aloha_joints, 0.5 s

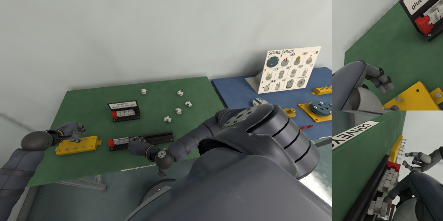R joints 21 41 -84 124 -41 -66 14, 397 -87 50, 79 -34 -52, 40 92 1, 17, tips 16 23 125, 15 65 126, 7 44 67, -10 42 60, -22 41 54. L joints 42 34 -54 93 39 -59 17, 589 131 66, 4 3 -100, -87 50 -2, 26, tips 15 -26 124, 24 -67 125, 6 -68 125, -10 -40 66, -21 -39 59. Torso joints 768. Base. Head -39 54. Camera 107 -45 650, 46 -37 -80, -63 -78 0
[0.724, 0.591, -0.936, 1.625, 0.678, -1.032, 0.295, 0.27, 0.015, -0.026, 0.124, 0.024, -0.067, 0.125, 0.006, -0.068, 0.125, -0.010, -0.040, 0.066, -0.021, -0.039, 0.059, 0.367, 0.710, -1.473, 2.171, -0.713, -1.153, 0.243, 0.17, 0.016, 0.023, 0.125, 0.015, 0.065, 0.126, 0.007, 0.044, 0.067, -0.010, 0.042, 0.060, -0.022, 0.041, 0.054, 0.768, 0.000, 0.000, 0.000, -0.678, 0.936]

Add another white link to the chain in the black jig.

[0.725, 0.590, -0.936, 1.623, 0.678, -1.031, 0.294, 0.27, 0.015, -0.026, 0.124, 0.024, -0.067, 0.125, 0.006, -0.068, 0.125, -0.010, -0.040, 0.066, -0.022, -0.039, 0.059, 0.555, 0.893, -1.553, 2.181, -0.418, -0.720, 0.179, 0.29, 0.016, 0.019, 0.125, 0.015, 0.079, 0.125, 0.006, 0.043, 0.074, -0.010, 0.042, 0.063, -0.022, 0.041, 0.058, 0.768, 0.000, 0.000, 0.000, -0.675, 0.936]
